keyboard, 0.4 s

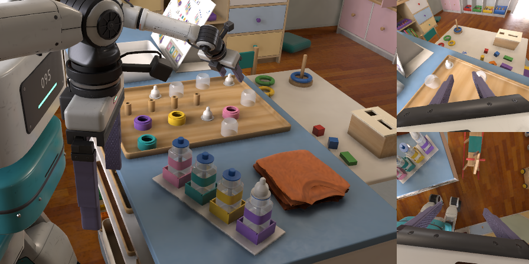R -118 437 546, 0 100 0, -6 0 -100, 128. L 148 657 1468, 37 71 59, 84 0 -54, 58. Base. Camera 760, 3 52 85, 100 -5 0

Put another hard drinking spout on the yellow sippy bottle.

L> a4 f11 w87 i5 q6 l3
